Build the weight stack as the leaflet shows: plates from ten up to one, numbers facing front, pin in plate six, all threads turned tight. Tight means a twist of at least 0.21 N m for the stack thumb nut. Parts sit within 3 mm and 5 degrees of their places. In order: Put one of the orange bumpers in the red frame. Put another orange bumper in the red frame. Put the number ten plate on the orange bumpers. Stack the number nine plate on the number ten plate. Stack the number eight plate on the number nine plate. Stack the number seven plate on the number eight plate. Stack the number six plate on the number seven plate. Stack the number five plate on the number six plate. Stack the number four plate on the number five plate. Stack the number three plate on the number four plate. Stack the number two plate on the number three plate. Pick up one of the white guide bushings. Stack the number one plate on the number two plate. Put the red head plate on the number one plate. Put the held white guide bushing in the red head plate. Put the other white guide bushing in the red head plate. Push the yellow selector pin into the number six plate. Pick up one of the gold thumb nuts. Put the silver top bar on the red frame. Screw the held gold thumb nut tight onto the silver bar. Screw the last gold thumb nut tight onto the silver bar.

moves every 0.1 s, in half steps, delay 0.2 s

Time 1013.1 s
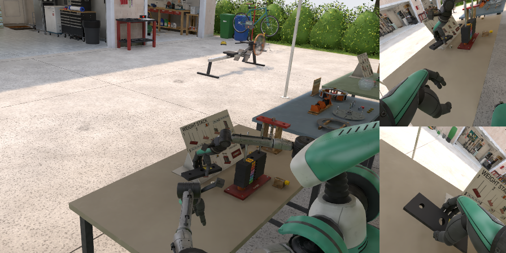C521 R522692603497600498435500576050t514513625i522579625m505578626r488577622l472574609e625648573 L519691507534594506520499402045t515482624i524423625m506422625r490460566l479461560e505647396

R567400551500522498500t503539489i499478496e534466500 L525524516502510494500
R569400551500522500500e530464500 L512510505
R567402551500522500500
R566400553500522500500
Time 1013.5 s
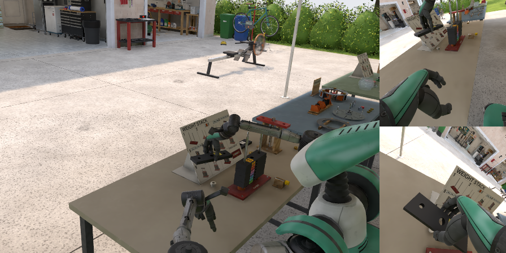C521 R533676613497600499445499583050t514514625i522579625m505578626r488577622l472573609e631641574 L529701514541591502507499400048t515484624i524421625m506421625r490460566l479461560e503650405

R567400551500522500500
R567400551500522498500
R565400551502522498500
R565402551502522500500
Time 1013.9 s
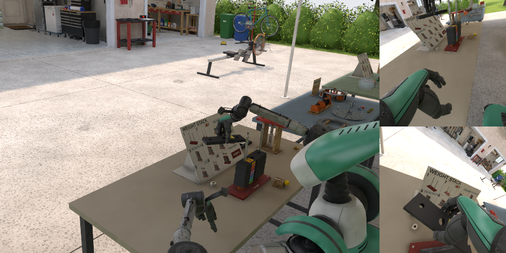C521 R547658624496600499459499591050t515513625i521579626m505578626r488577622l472573609e636635573 L529701514541591503507500400048t515484624i524421625m506421625r490460566l479461560e503650405

R561408546502520500500
R553418540500518500500e481458479
R542434529500514498500
R529450520502510498500
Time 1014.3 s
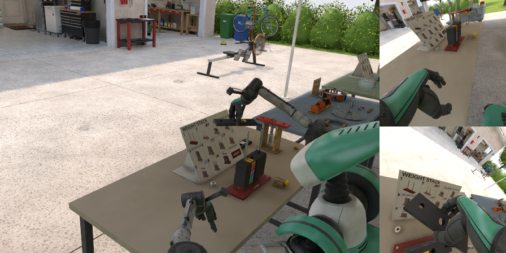C521 R561638636496600499474500597050t515513625i521579626m505578626r488577622l472573609e634627570 L529701514541591503507500400048t515484624i524421625m506421625r490460566l479461560e503650405

R517466509
R508482501502502500500
hold
hold
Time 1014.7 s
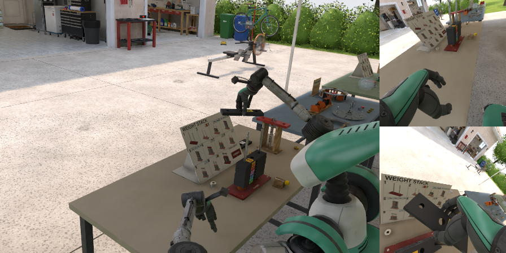C521 R566631640497600500480499598050t515513625i521579626m505578626r488577622l472574609e631623568 L529701514541591503507500400048t515484624i524421625m506421625r490460566l479461560e503650405

hold
hold
L502498496
R502490494
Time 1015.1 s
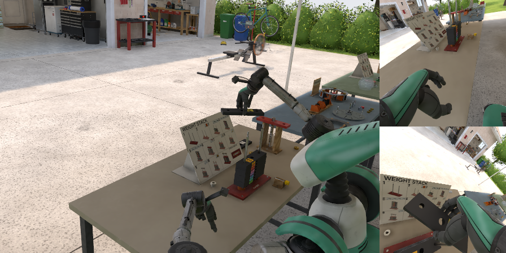C521 R566631640496600500480499598050t515513625i521579626m505578626r488577622l472573609e631623568 L529701514541591503507500400048t515484624i524421625m506421625r490460566l479461560e503650405

hold
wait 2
B500501499
B500504497
B499508494
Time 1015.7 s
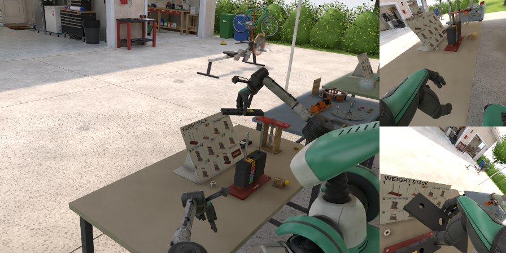C521 R566631640496600500480499598050t515513625i521579626m505578626r488577622l472573609e631623568 L529701514541591503507500400048t515484624i524421625m506421625r490460566l479461560e503650405

B499512490
B499515487
B499520484
B498524480
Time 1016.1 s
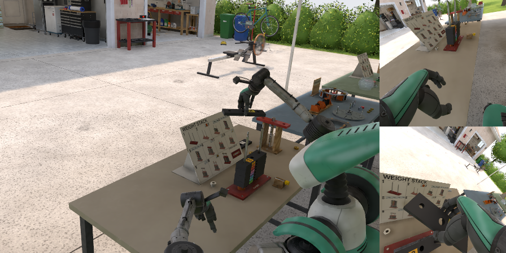C521 R568631639496600500482499598050t515513625i521579626m505578626r488577622l472573609e632623566 L529701513541591502505500400048t515484624i524421625m506421625r490460566l479461560e501650404

B498528476
B498531474
B498535471
B497539468
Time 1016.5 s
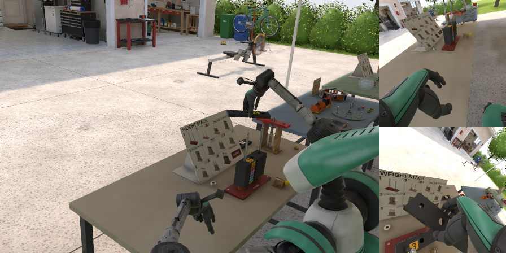C521 R573631633496600501488499599050t515513625i521579626m505578626r488577622l472573609e633623558 L527701511541591499499500400048t515484624i524421625m506421625r490460566l479461560e493650404

B497542464
B497545462
B498549459
B497552457
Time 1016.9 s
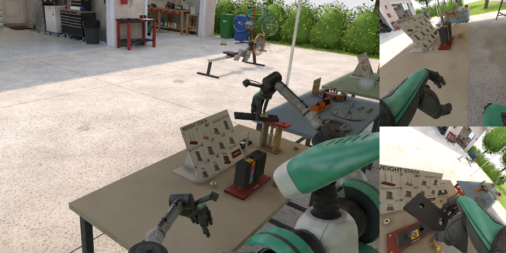C521 R581631624496600501498499600050t515513625i521579626m505578626r488577622l472573609e633623544 L523701506541591495490500401048t515484624i524421625m506421625r490460566l479461560e480650403

Rt503539488m499487496 B497555454
B497557452
B498560450
B497562448
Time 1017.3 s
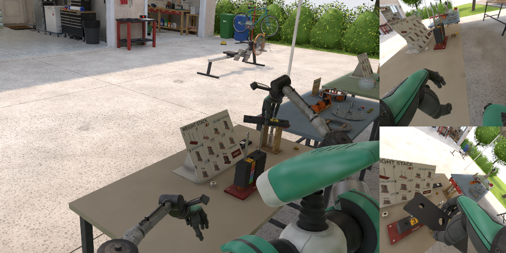C521 R590631611497600501510499599050t515513625i521579626m504578626r488577622l472573609e632623526 L518701502540591490477500403048t515484624i524421625m506421625r490460566l479461560e463650404

B497564446
B497566445
B498568443
B497570442
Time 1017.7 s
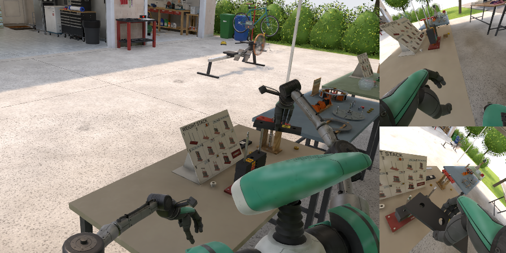C521 R599631595497600502525499597050t516514625i521579626m503578626r488577621l472573609e627623504 L511701497538591485463500407048t515484624i524421625m506421625r490460566l479461560e443650409

B497571441
R496490496 B497572440
B498572439
B498573439
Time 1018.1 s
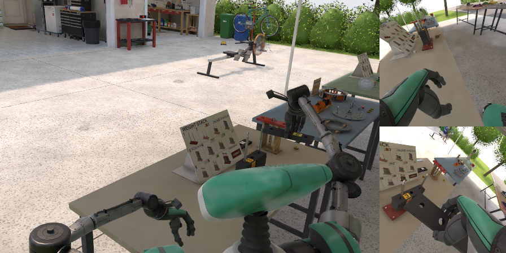C521 R605631572497600502542499591050t516514625i521579626m503578626r488577622l472573609e615623475 L501701492534591478447500415048t515484624i524421625m506421625r490460566l479461560e415650420

B497573439
B497573438
Rt501539489 B497573438
B498573439
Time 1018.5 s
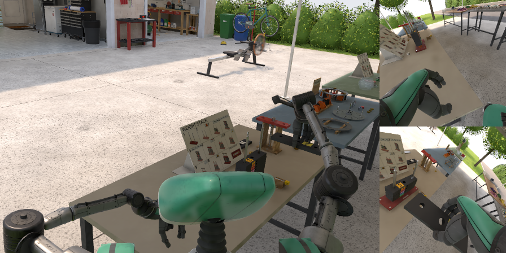C521 R608631553498600503556499583050t516514625i521579626m503578626r488577621l472573609e605623459 L493701490531591473434500425048t515484624i524421625m506421625r490460566l479461560e399650429

B497573440
B497572440
B497571441
B498569442
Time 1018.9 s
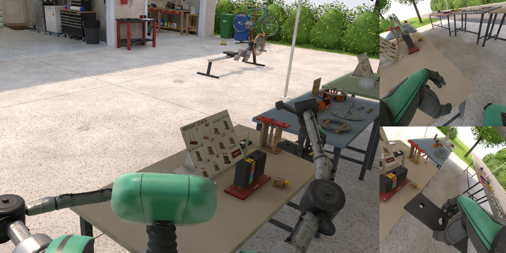C521 R607631531498600503569499572050t516514625i521579626m503578626r488577621l472573609e588623439 L483701489526591468422500437048t515484624i524421625m506421625r490460566l479461560e380650446

B498567444
Rt500539489i499478495m501487497 B497566445
B497564446
B497562448
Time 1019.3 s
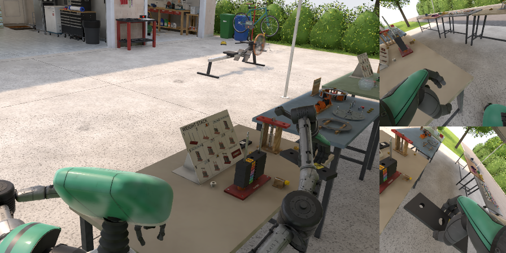C521 R603631511499600504580499560050t516514625i521579626m503578626r488577621l472573609e569623423 L473701490520591464413500450048t515484624i524421625m506421625r490460566l479461560e365650464

B497559450
B497557453
B498554454
B498552457
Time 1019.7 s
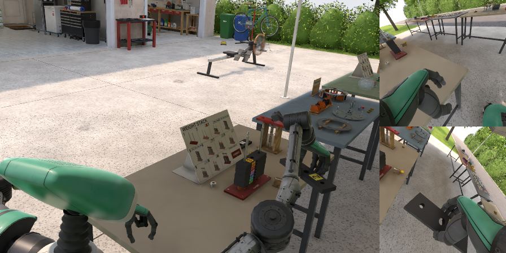C521 R595631492499600504589499546050t515514625i521579626m503578626r488577622l472573609e545623409 L464701492514591461406500465048t515484624i524421625m506421625r490460566l479461560e352650486

B497548459
B497545463
B497542465
B498539468
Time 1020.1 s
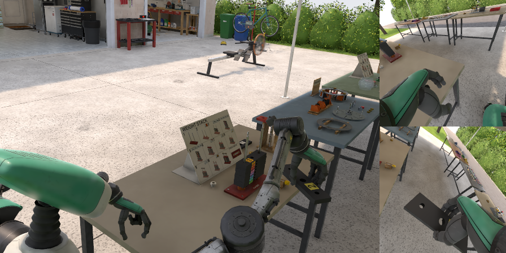C521 R588631479500600504593499536050t515514625i521579626m503578626r488577622l472573609e529623403 L458701495509591460403500476048t515484624i524421625m506421625r490460566l479461560e346650502

B498535471
B498530474
B498527477
B498523480
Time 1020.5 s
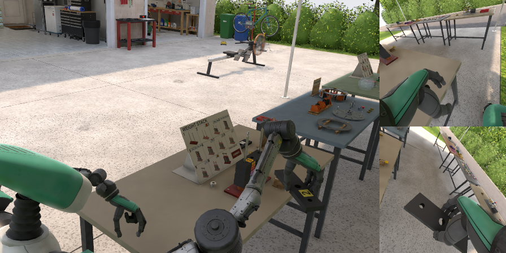C521 R583631472500600504596499529050t515514625i521579626m503578626r488577622l472573609e519623400 L454701497506591459401500484048t515484624i524421625m506421625r490460566l479461560e343650511

B498519484
B499515488
B499511491
B500507494
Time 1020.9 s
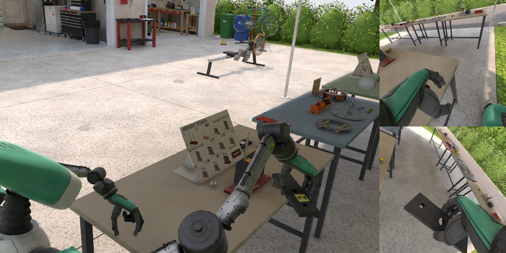C521 R579631466500600504597499523050t515514625i521579626m503578626r488577622l472573609e510623398 L451701498504591459401500489048t515484624i524421625m506421625r490460566l479461560e341650519

hold
B500503498
B499505497
B499509495
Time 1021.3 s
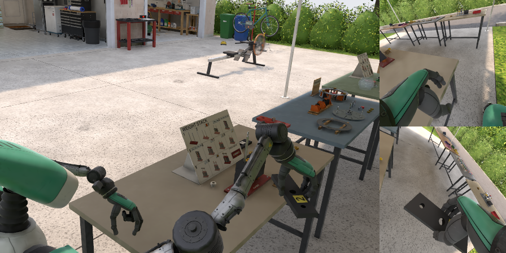C521 R578631465500600504598499522050t515514625i521579626m503578626r488577622l472573609e507623398 L451701499504591459400500491048t515484624i524421625m506421625r490460566l479461560e341650522

B498513493
B498517490
B498521487
B498525485
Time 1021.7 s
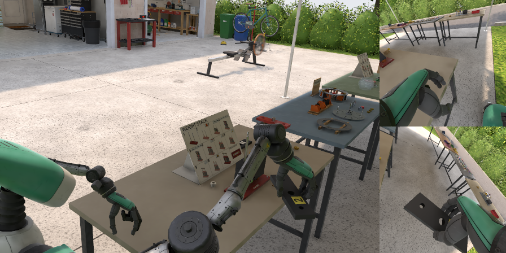C521 R576631464500600504598499520050t515514625i521579626m503578626r488577622l472573609e505623398 L449701499503591459400500492048t515484624i524421625m506421625r490460566l479461560e340650524

B497529483
B497532481
B497535479
B497539477
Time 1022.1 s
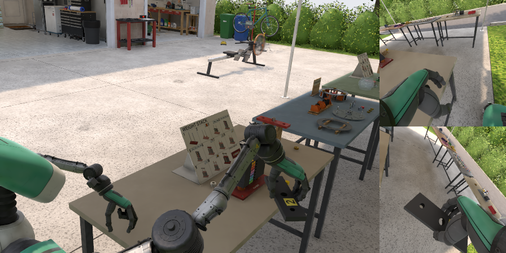C521 R569631461500600504599499516050t515514625i521579626m503578626r488577622l472573609e496623398 L445701503501591459400500497048t515484624i524421625m506421625r490460566l479461560e337650532

B496542475
B496545473
B496548471
B496552469
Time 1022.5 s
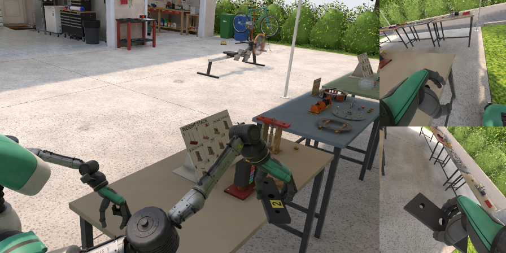C521 R559631458501600504600499509050t515514625i521579626m503578626r488577622l472573609e483623400 L438701508498591459400500503048t515484624i524421625m506421625r490460566l479461560e332650543

B496554468
B496557466
B496559465
B495561463
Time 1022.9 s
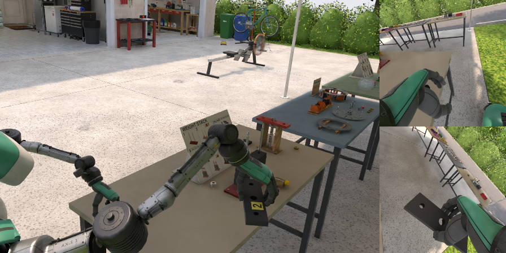C521 R546631455501600504600499501050t515514625i521579626m503578626r488577622l472574609e465623404 L429701515495591459401500512048t515484624i524421625m506421625r490460566l479461560e327650559

B495563462
B495565461
B495567460
B495568460
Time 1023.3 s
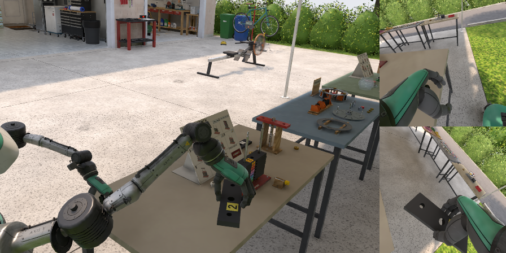C521 R530631452501600504600499490050t515514625i521579626m503578626r488577622l472573609e445623410 L420701524490591460403500522048t515484624i524421625m506421625r490460566l479461560e324650579

B495570459
B495571458
B495572457
B495573457
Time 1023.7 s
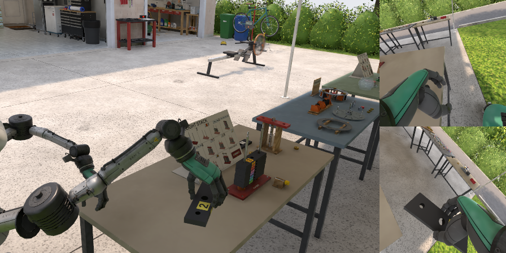C521 R510631452502600503597499477050t515514625i521579626m503578626r488577622l472573609e417623423 L410701538485591462406500535048t515484624i524421625m506421625r490460566l479461560e321650607

B495573456
B495573456
B495573456
B495573457
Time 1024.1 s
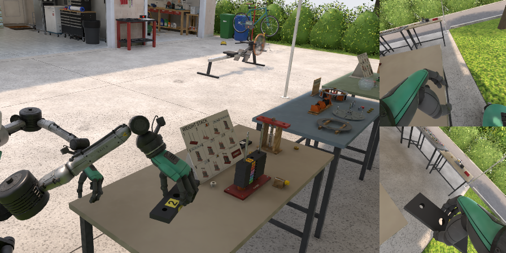C521 R490631454502600503594499465050t515514625i521579626m503578626r488577622l472573609e395623436 L402701552481591464411500546048t515484624i524421625m506421625r490460566l479461560e323650631

Rt500539488i500478495m501486496r500495500 B495572457
B495572458
B495571458
B495570458
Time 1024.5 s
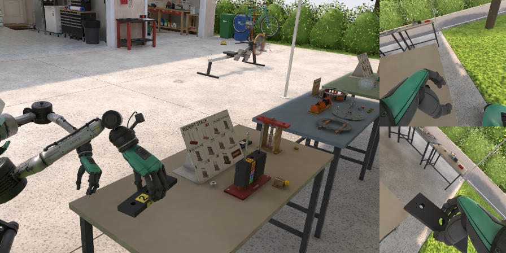C521 R474631458503600503590499455050t514514625i521579626m504578626r488577622l472573609e380623448 L397701564477591466417500555048t515484624i524421625m506421625r490460566l479461560e326650649

B495568459
Rt503539489r500493499 B495567460
B496566461
B496564462
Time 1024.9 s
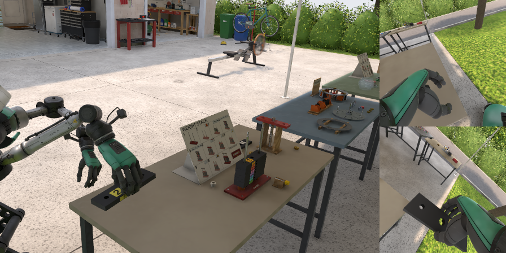C521 R457631464503600502584499445050t513513624i521578626m504578626r487578622l472573609e362623466 L393701579473591469424500565048t515484624i524421625m506421625r490460566l479461560e332650671

B496562463
Rt504539488 B495559464
B495557466
B495554468
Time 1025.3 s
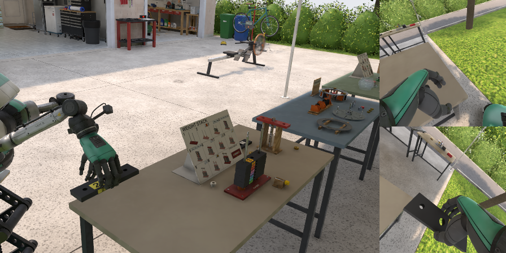C521 R443631472503600502577499437050t513513624i521578626m504578626r487577622l472573609e348623483 L391701592470591472431500573048t515484624i524421625m506421625r490460566l479461560e341650691

B496552469
B496549471
B497546473
B497543475
